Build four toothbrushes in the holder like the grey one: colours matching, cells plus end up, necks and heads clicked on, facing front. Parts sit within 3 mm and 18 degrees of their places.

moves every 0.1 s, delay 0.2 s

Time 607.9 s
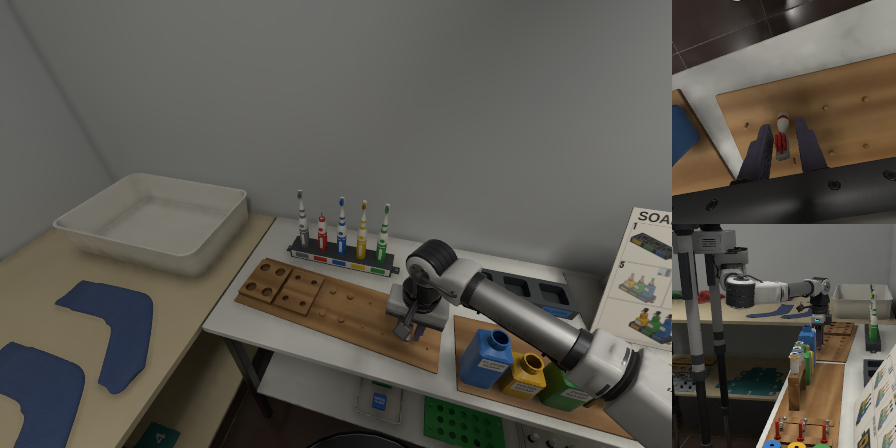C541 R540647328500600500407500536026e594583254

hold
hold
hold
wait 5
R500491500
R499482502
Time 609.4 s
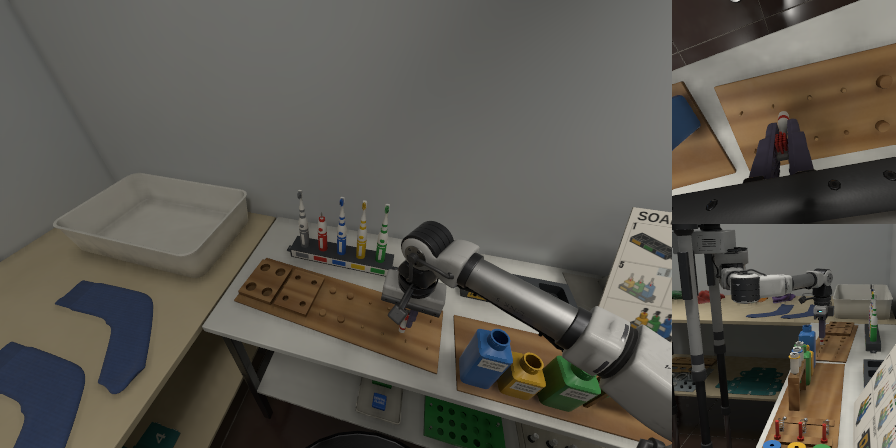C541 R535636334500600500407500536010e592576266

R467470539501498500500
R468470539501498500500
R469470539501498500500
R469469540501498500500
R469470541500497500500
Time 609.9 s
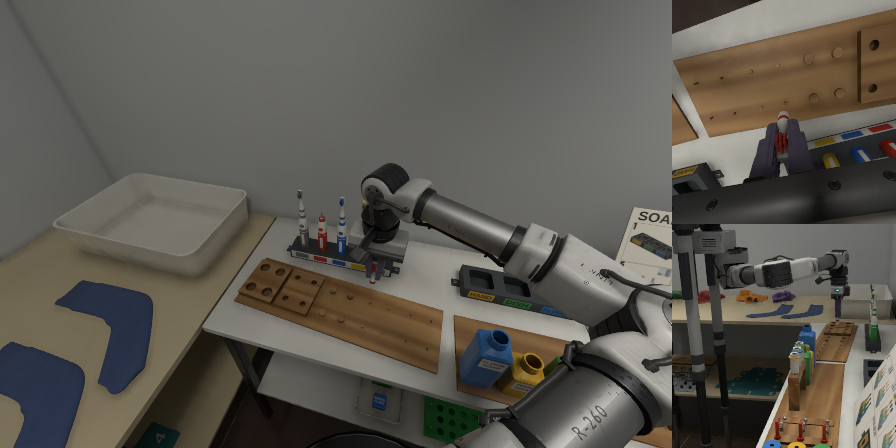C541 R518620354500600500406500533010e581567291

R469470541500497500500
R470470542501498499500
R470474543501498500500
R471480545501498500500
R475492545
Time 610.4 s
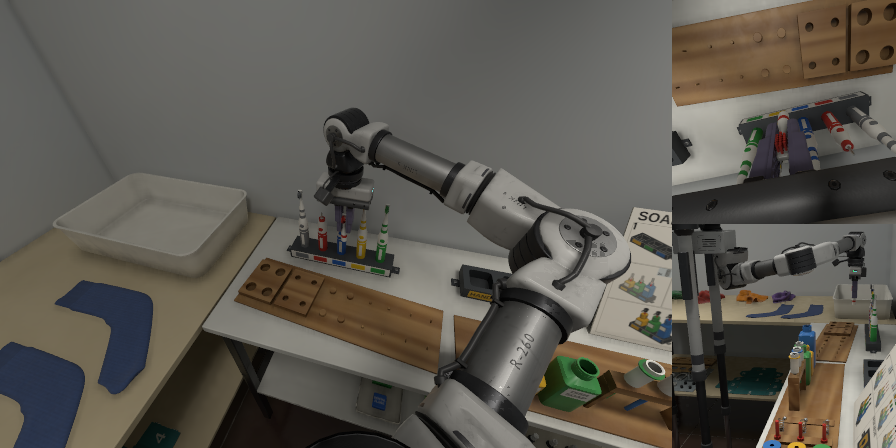C541 R500604377500600499404500529010e562559311

R480503541
R487510529
R494511518
R499507508
R501503502501500500500
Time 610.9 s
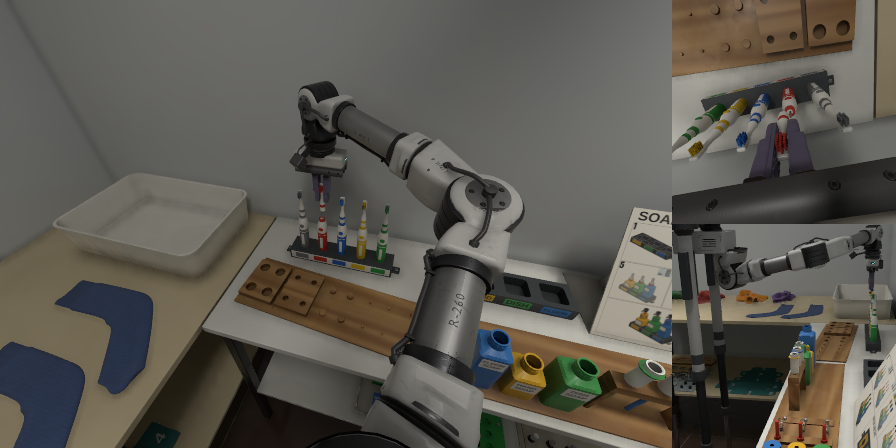C541 R491604394500600499404500528010e545560322

hold
hold
hold
R500504501
R499507502
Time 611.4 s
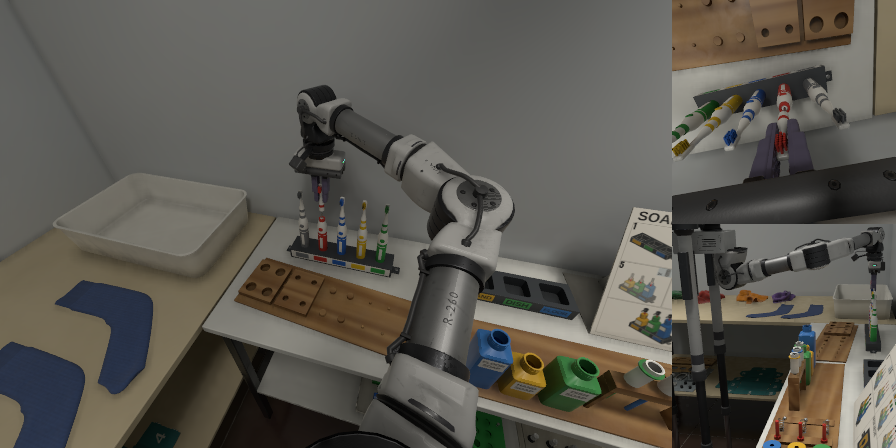C541 R491605395500600500404500528010e545560323

R499509501
R500509500
R501509500
R500509500
R500510500
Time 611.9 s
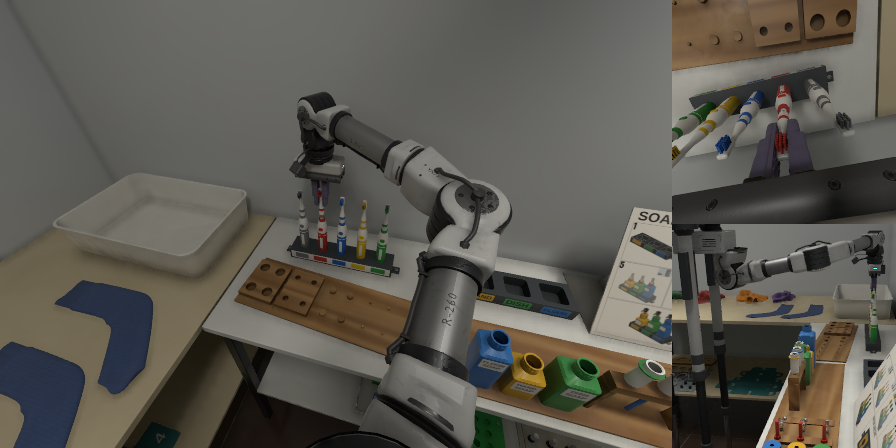C541 R490609395500600500404500528010e546562323

R500513500
R500512500
R500514500
R501516500
R501514501
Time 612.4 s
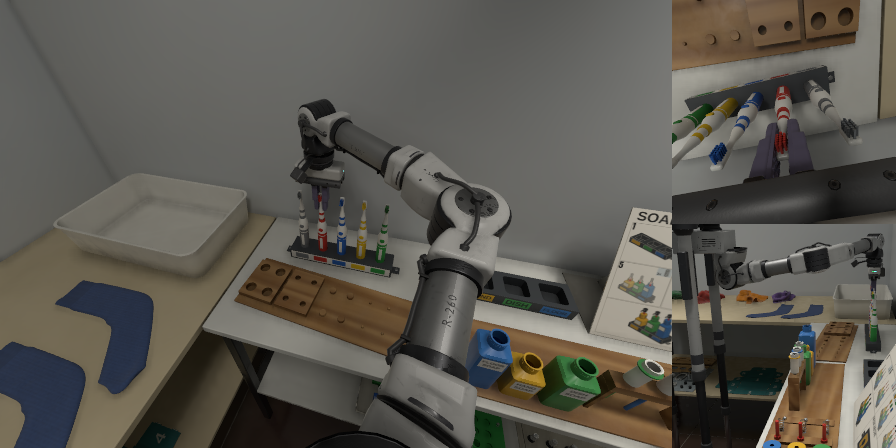C540 R490613395500600501404500528010e546564323

R501515501
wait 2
R501508501
R501502501499500500513
R501500501
R500500500
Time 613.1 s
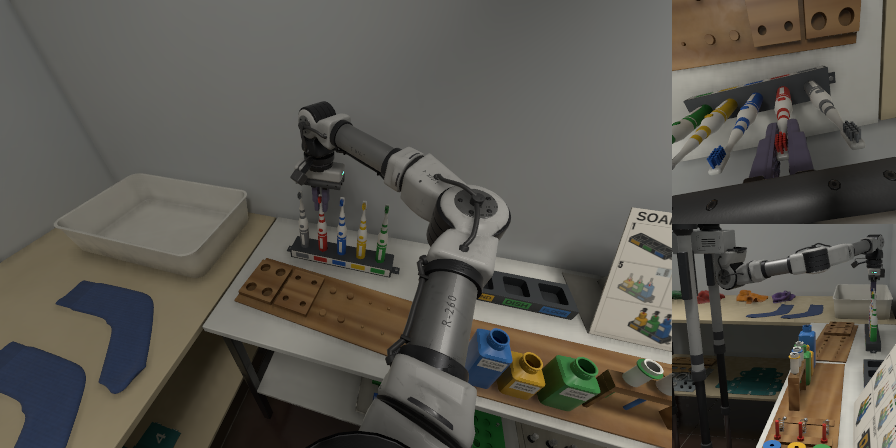C540 R490612395500600500404500528010e546564323

hold
hold
hold
R500492500
R500481500
R500465500
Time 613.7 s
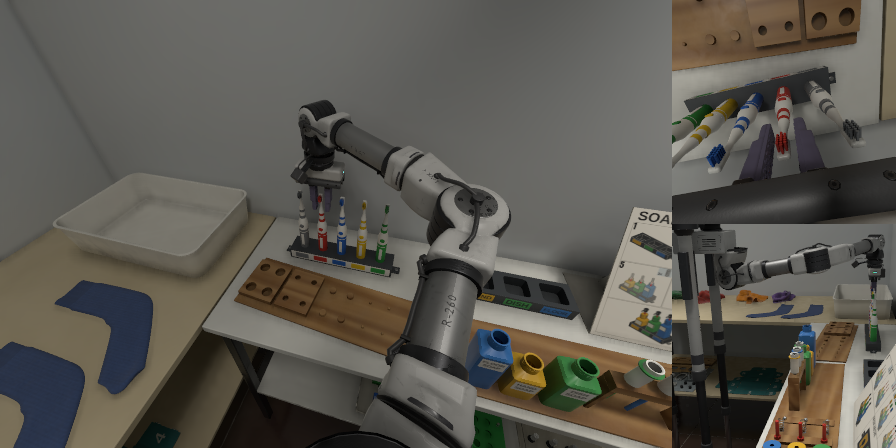C541 R490612395500600500404500528023e546563323

R500455500501500500537
R499455498
R497464494500500499500
R493478479
R489490464
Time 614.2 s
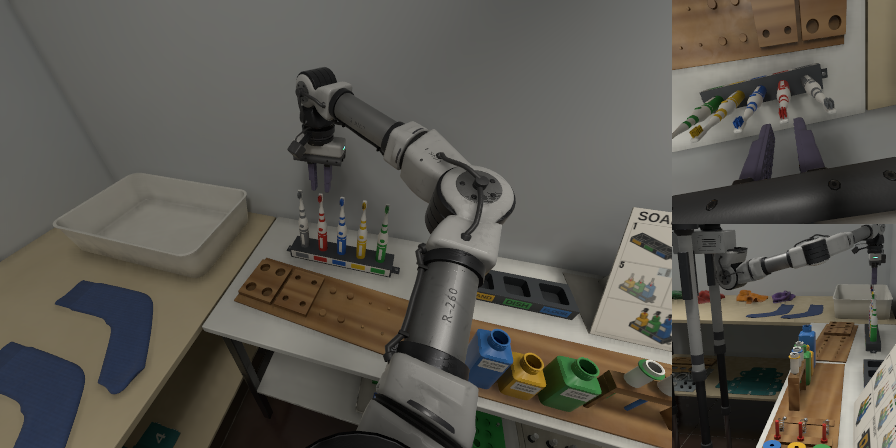C541 R490593395499600501404499528031e543554322

R489498456
R489503458499500501500
R491507469
R494508481
R498505491
